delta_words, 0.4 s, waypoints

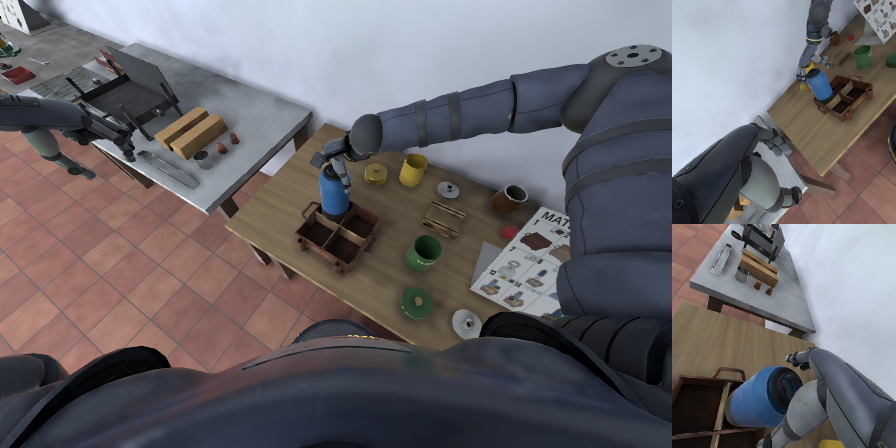R -2 474 431, 1 100 0, -51 1 86, 96, tips 15 -18 120, 21 112 122, 4 112 122, -13 113 118, -28 109 99. L -423 301 305, 0 100 1, -71 0 -71, 53, tips 15 -13 125, 24 -80 126, 7 -81 126, -10 -40 66, -22 -39 59. Base. Head -5 60. Camera 704, 0 87 50, 100 0 0

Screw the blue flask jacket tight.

R left 1 away 2 ccw 29t500501500i501504497m500500501l499502498 L left 1 down 1 open 1t500500500i500500500m500500500r500500500l500500500 B500500500
